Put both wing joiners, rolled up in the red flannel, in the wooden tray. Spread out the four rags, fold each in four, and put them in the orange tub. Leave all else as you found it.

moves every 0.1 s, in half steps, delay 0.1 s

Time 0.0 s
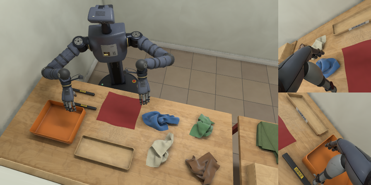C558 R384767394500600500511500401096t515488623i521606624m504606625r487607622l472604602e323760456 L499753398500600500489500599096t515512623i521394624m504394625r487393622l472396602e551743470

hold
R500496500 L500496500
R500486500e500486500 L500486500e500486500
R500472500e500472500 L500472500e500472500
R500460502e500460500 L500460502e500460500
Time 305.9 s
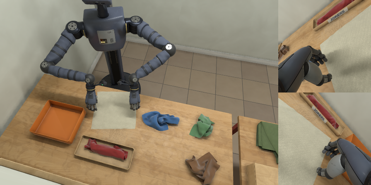C558 R415791400500600500500500400046t515517624i521578626m504578625r488576622l472578609e337733447 L484791400500600501500499600038t515480625i521427625m504427625r487426622l473424609e548716468

R498520498t500502500i500497500m500499500e500508502 L500520498
R498514500t500509499i500495499m500498499 L500514496
Rt500501500i500498500m500499500
R500502500t500506499i500496499m500497500
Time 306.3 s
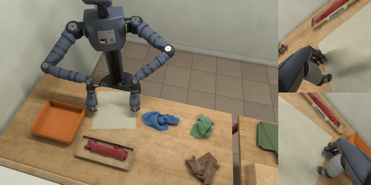C558 R414795400500600500499500400036t515523624i521572625m504575625r488574622l472576609e337735448 L484795399500600500500500600038t515480625i521427625m504427625r487426622l473424609e547719467

Rt500497500i500502500m500499500
Ri500502500
hold
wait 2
R500508500 L500510500
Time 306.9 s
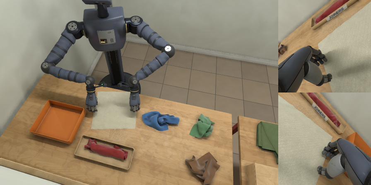C558 R414795400500600500499500400038t515520624i521573625m504573625r488574622l472576609e337735448 L484795399500600500500500600038t515480625i521427625m504427625r487426622l473424609e547719467

R500518500 L502520500498502500500
R500524500500500502500 L500526500
R500522500 L502524500
R500514500 L500514502
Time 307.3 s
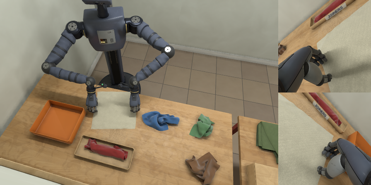C558 R414798399500600500499500400038t515520624i521573625m504573625r488574622l472576609e338737448 L484798399500600500501500600038t515480625i521427625m504427625r487426622l473424609e547721467

hold
hold
L500500500
hold
R500502500 L500502500
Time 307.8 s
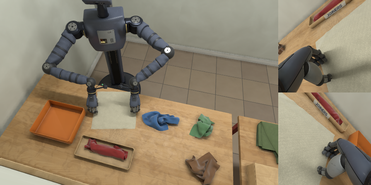C558 R414800399500600500499500400038t515520624i521573625m504573625r488574622l472576609e338738448 L484800399500600499501501600038t515480625i521427625m504427625r487426622l473424609e547722467

hold
R500502500 L500502500
R500504500 L500502500
L500504500
